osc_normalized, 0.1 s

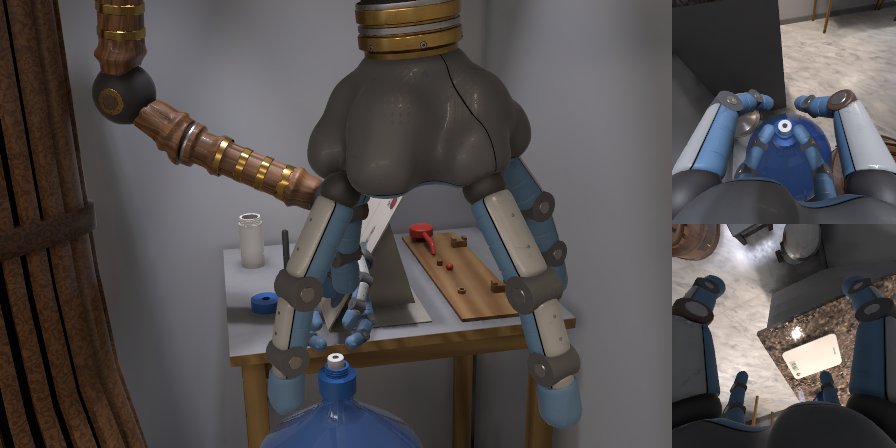R 880 -113 384, 4 8 -100, 95 -31 1, 195, tips 0 -110 179, 109 0 179, 0 109 179, -109 0 179. L 463 252 105, 59 -68 -43, -39 -71 59, 49, tips 0 34 179, 34 0 179, 0 -34 179, -34 0 179. Base. Camera 1125 -481 605, -63 71 -32, 75 65 -3

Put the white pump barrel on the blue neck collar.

[0.000, 0.000, 0.000, 0.000, 0.000, 0.000, -1.00, 0.000, 0.000, 0.000, 0.000, 0.000, 0.000, 0.000, 0.000, 0.000, 0.000, 0.000, 0.000, -0.037, 0.035, 0.112, 0.170, -0.053, -0.086, 0.29, 0.000, 0.012, 0.000, 0.010, -0.003, 0.000, 0.003, -0.010, 0.000, -0.010, 0.000, 0.000, 0.000, 0.000, 0.000]
